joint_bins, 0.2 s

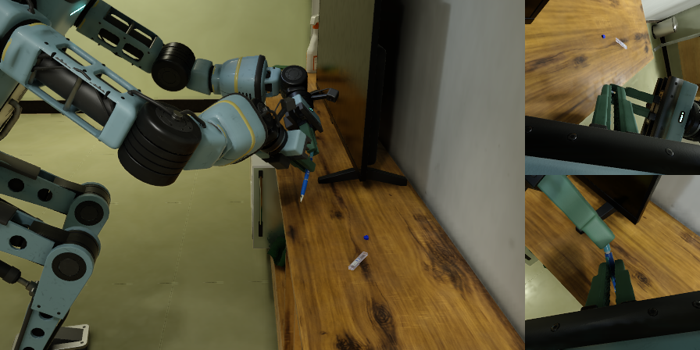R joints 94 27 -79 90 22 -45 -154, 664 -44 101, 66 37 -65, 67 -68 30, 9. L joints 90 2 -28 42 79 -73 -28, 682 -10 129, 4 -85 -52, -58 -44 68, 6. Torso joints 187. Camera 395 -1112 546, 14 91 -39, 99 -15 0

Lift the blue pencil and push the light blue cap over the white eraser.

128 128 128 128 128 127 128 0 128 128 128 129 128 127 129 0 128
